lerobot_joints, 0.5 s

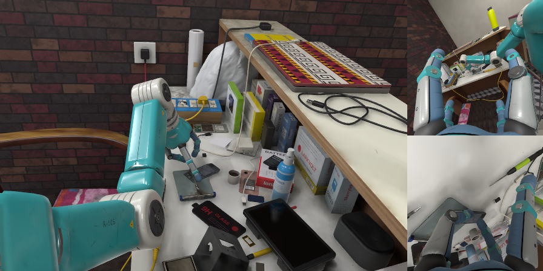R joints 42 29 10 73 -4 -100 66, 571 -536 46, 19 -43 -88, 14 -88 46, 13, tips 0 -13 123, 92 0 112, 0 13 123, -96 0 109. L joints 37 45 -15 137 -82 46 -85, 339 61 326, 8 -99 -7, -95 -10 31, 126, tips 0 73 123, 73 0 123, 0 -73 123, -73 0 123. Torso joints 362. Camera -131 -443 528, 85 -16 -51, -14 -99 7
{"right_j1.pos": 42.2, "right_j2.pos": 28.9, "right_j3.pos": 10.2, "right_j4.pos": 72.6, "right_j5.pos": -3.6, "right_j6.pos": -100.3, "right_j7.pos": 66.2, "right_grip.pos": 10, "right_thumb_x.pos": 0.0, "right_thumb_y.pos": -12.9, "right_thumb_z.pos": 123.0, "right_index_x.pos": 92.0, "right_index_y.pos": 0.0, "right_index_z.pos": 112.2, "right_middle_x.pos": 0.0, "right_middle_y.pos": 13.4, "right_middle_z.pos": 123.5, "right_ring_x.pos": -96.0, "right_ring_y.pos": 0.0, "right_ring_z.pos": 108.8, "left_j1.pos": 37.3, "left_j2.pos": 45.4, "left_j3.pos": -14.7, "left_j4.pos": 136.7, "left_j5.pos": -81.9, "left_j6.pos": 46.0, "left_j7.pos": -85.4, "left_grip.pos": 100, "left_thumb_x.pos": 0.0, "left_thumb_y.pos": 72.7, "left_thumb_z.pos": 123.1, "left_index_x.pos": 72.8, "left_index_y.pos": 0.0, "left_index_z.pos": 123.1, "left_middle_x.pos": 0.0, "left_middle_y.pos": -72.8, "left_middle_z.pos": 123.1, "left_ring_x.pos": -72.8, "left_ring_y.pos": 0.0, "left_ring_z.pos": 123.1, "t1.pos": 362.1}

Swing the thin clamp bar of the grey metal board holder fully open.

{"right_j1.pos": 46.4, "right_j2.pos": 31.5, "right_j3.pos": 15.7, "right_j4.pos": 61.1, "right_j5.pos": 5.6, "right_j6.pos": -103.2, "right_j7.pos": 57.2, "right_grip.pos": 10, "right_thumb_x.pos": 0.0, "right_thumb_y.pos": -13.0, "right_thumb_z.pos": 123.0, "right_index_x.pos": 95.4, "right_index_y.pos": 0.0, "right_index_z.pos": 109.0, "right_middle_x.pos": 0.0, "right_middle_y.pos": 13.5, "right_middle_z.pos": 123.5, "right_ring_x.pos": -96.6, "right_ring_y.pos": 0.0, "right_ring_z.pos": 108.5, "left_j1.pos": 37.3, "left_j2.pos": 45.4, "left_j3.pos": -14.7, "left_j4.pos": 136.7, "left_j5.pos": -81.9, "left_j6.pos": 46.0, "left_j7.pos": -85.5, "left_grip.pos": 100, "left_thumb_x.pos": 0.0, "left_thumb_y.pos": 72.7, "left_thumb_z.pos": 123.1, "left_index_x.pos": 72.8, "left_index_y.pos": 0.0, "left_index_z.pos": 123.1, "left_middle_x.pos": 0.0, "left_middle_y.pos": -72.8, "left_middle_z.pos": 123.1, "left_ring_x.pos": -72.8, "left_ring_y.pos": 0.0, "left_ring_z.pos": 123.1, "t1.pos": 362.1}
